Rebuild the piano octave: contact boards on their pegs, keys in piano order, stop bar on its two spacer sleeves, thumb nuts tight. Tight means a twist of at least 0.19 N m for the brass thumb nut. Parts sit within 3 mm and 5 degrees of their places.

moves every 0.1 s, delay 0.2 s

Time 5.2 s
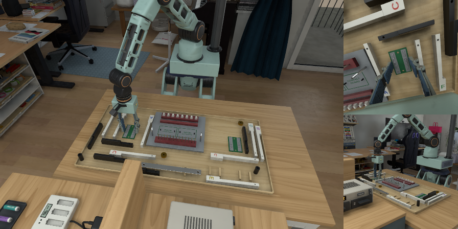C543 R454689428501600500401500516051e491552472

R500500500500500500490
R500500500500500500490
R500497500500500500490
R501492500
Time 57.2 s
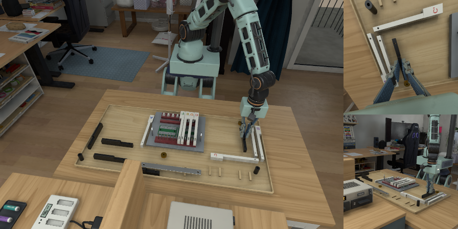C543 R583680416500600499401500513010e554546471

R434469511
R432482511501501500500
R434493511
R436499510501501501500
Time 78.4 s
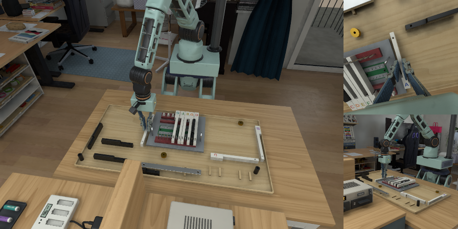C543 R474685427500600500401501517011e500545474

R508466500
R525479502
R542493504
R553503505500499500500
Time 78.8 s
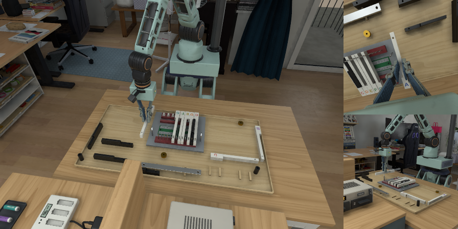C543 R476669427500600499401500517011e505537483

R554508505
R541510504501499499500
R521508502
R508505501
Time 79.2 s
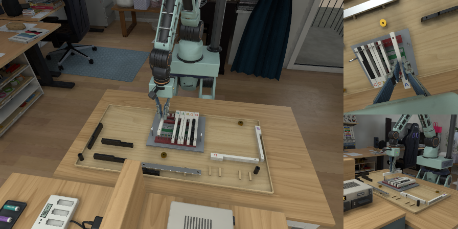C543 R499670430500600499401500516011e516533485

R502502500
hold
hold
hold
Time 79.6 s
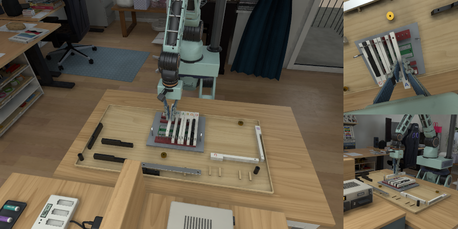C543 R503672430501600500401501516011e517533484

R499501500
R499503499
R499504499
R500503500
R500503500
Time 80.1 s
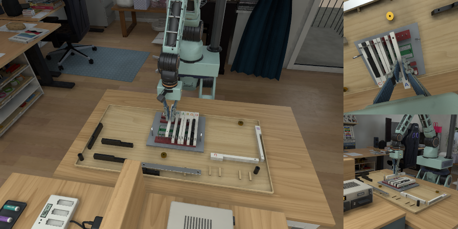C543 R502672430501600500401501516011e516534483

R500504500
R500505500
R500505500
R500505500
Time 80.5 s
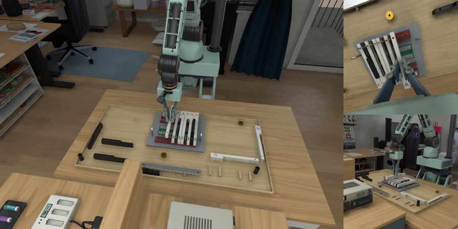C543 R502674430501600500401501516011e516535482

R500505500
R500505500
R500506500
R500506500
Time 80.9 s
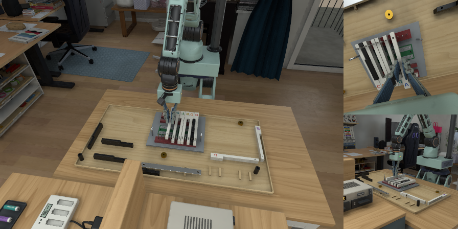C543 R502676430501600500401501516011e516536481

R500505500
R500505500
R500506500
R500506500
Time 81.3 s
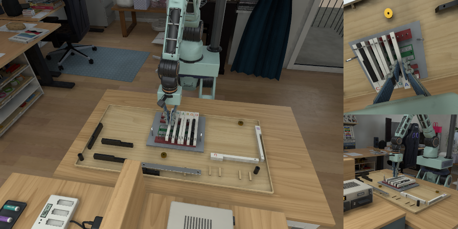C543 R502679430501600500401501516011e515537479

R500505500
R500504500
hold
R500500500
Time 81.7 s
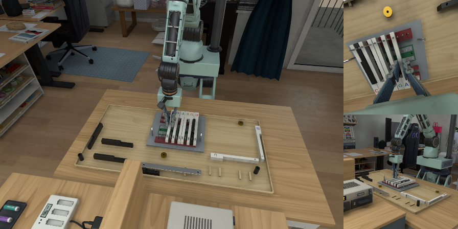C543 R502681430501600500401501516011e515538477

hold
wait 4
R500500500500500500510
R500500500500500500505
hold
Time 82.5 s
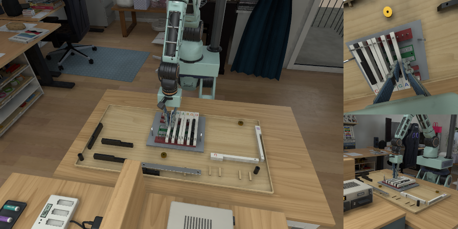C543 R502681430501600500401501516011e515538477

hold
R500499500
R501495500
R503491500
R512487498
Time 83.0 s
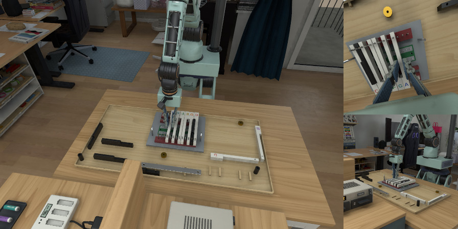C543 R502681430501600500401501516016e515538478

R524485495
R542490490
R555497487
R562500486
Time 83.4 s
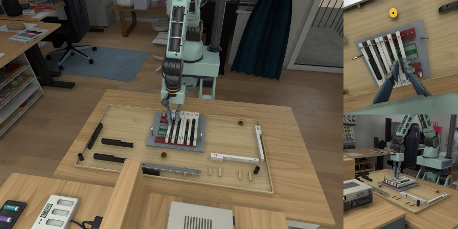C543 R510675428501600500401501516016e521535480

R563500486
R564500485500499500500
R564500485
R565500486
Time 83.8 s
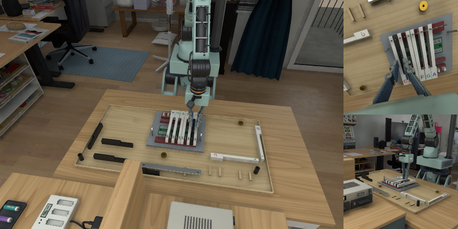C543 R534675423501600500401500516016e531536478

R565500486499500500500
R564500485
R563500485
R564500485
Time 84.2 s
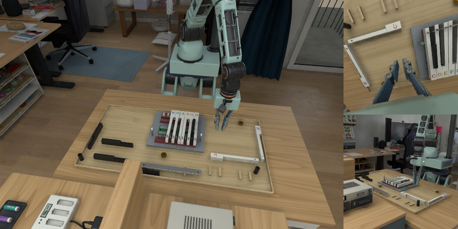C543 R562675417500600500401500515016e545540474

R564502486
R557509487
R547516489
R529516493
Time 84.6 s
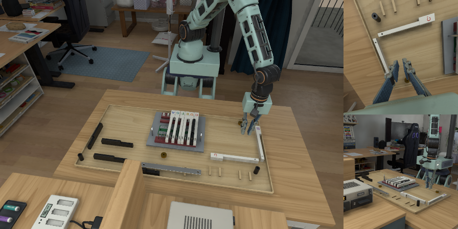C543 R590675412499600500401499515016e559548471

R513512497
R503506499
hold
hold
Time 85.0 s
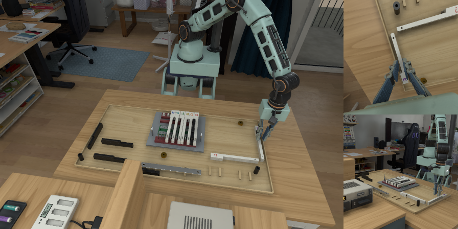C543 R604682409500600500401500515016e567557467

hold
R500503500500500499508
R500506500
R500510500500499500500
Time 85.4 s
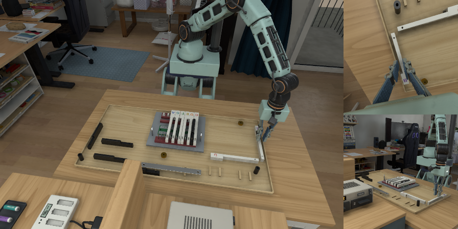C543 R604682409500600500401500515016e567557467

R500511500
R500509500
R500505500
R500503500
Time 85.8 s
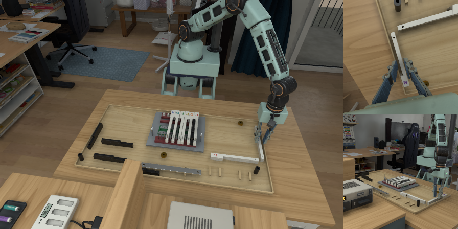C543 R604686409501600500401501514024e567559465

hold
hold
hold
R500500500500500500476
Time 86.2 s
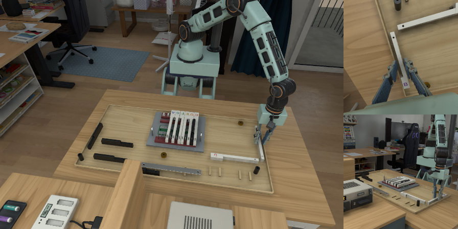C543 R604687409501600500401501514024e568559465

hold
hold
hold
hold
hold
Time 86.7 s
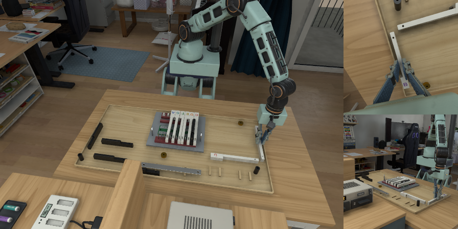C543 R604687409501600500401501514012e568559465

R500497500
R500492500
R497481500
R492468502
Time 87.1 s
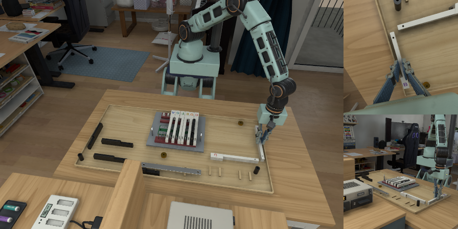C543 R604686409501600500401501514011e568559465

R479461505
R462464508
R447475511
R439488513
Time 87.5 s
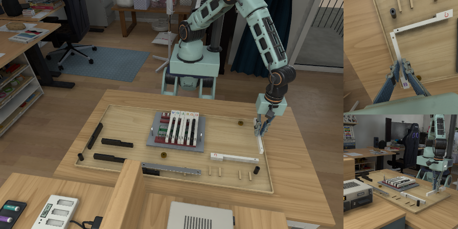C543 R598673410501600499401501514011e563551470

R436497514
R437500514501501501500
R435500515
R435500515
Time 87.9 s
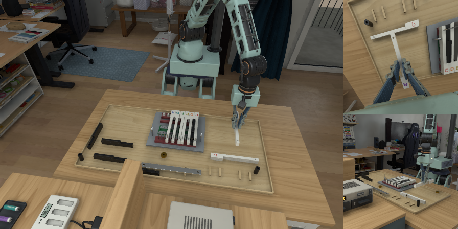C543 R571668415501600499401501514011e549540476

R434500515
R436500514
R436500514
R435500515
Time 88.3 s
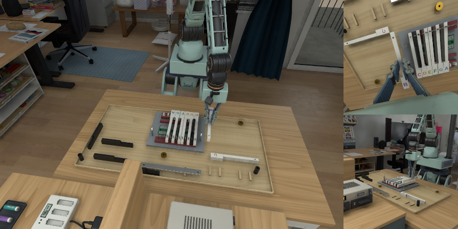C543 R539668422501600499401501515011e533533482

R435500514
R436501514
R441502513
R451504511
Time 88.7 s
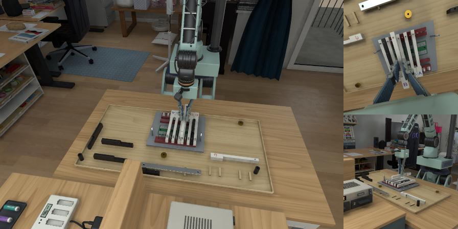C543 R515668427501600499401501515011e525532485

R466506508
R484507504
R495505501
hold
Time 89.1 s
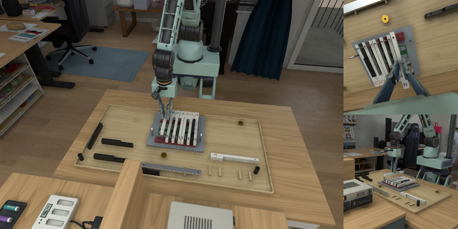C543 R496670431501600500401501515011e515533485

hold
hold
R500501500
R501502500
R501503500
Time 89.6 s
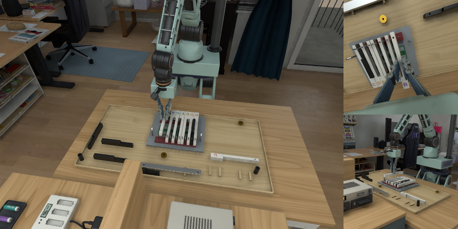C543 R495671431500600500401500515011e515533484

R500504500
R500504500
R500503500
R500503500
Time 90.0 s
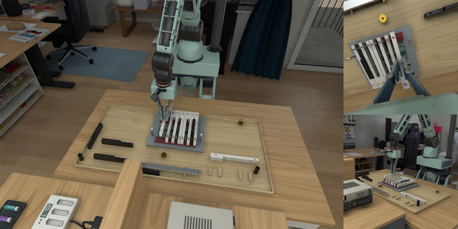C543 R496673431500600500401500515011e515534484

R500505500
R500506500
R500506500
R500505500
